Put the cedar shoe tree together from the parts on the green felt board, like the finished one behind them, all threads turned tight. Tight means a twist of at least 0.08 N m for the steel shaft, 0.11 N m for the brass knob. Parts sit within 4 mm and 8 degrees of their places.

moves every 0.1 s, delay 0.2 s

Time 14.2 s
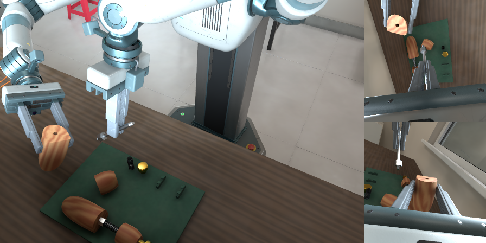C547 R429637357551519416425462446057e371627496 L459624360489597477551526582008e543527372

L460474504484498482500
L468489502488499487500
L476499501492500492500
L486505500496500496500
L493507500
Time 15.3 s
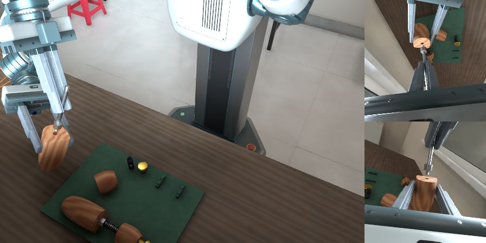C547 R429637357551519416425462446057e371627496 L438613362518586453557530576008e508530393

L504499499
hold
L502499500
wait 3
L500500500
L498501500
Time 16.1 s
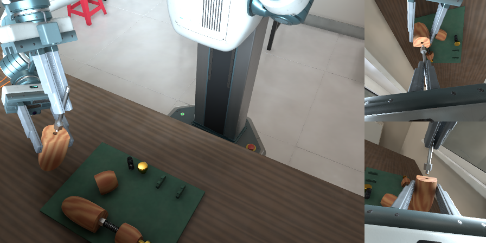C547 R429637357551519416425462446057e371627496 L439614362518586453557530576008e508530392

L498502500
L498504500
L499505500
L499505500
L499504500
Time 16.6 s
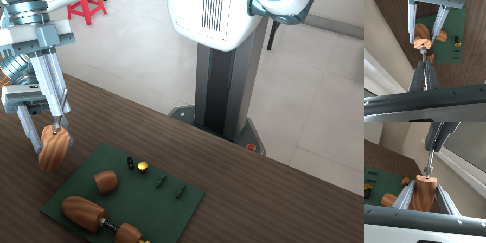C547 R429637357551519416425462446057e371627496 L437615361518586453557530576008e507531392

L499504500500500501500
L499504500e495504501
L500504500
hold
R502498501 L502498501
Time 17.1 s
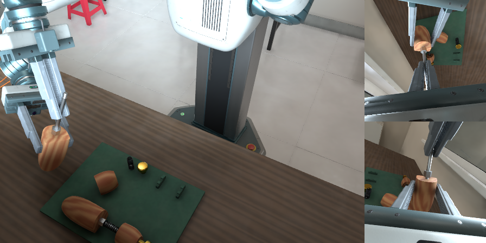C547 R429638357551519416425463446057e371627496 L436618361518586453557530577008e506532392

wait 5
L502499500500500500514
hold
hold
hold
hold
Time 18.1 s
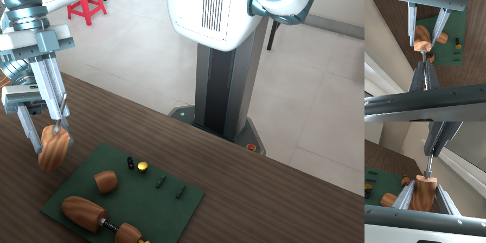C547 R429638357551519416425462446057e371627496 L436617361518586453557530577008e506532392

hold
hold
L500501500502501503500
L499503500504502506500
L499505500508504511500
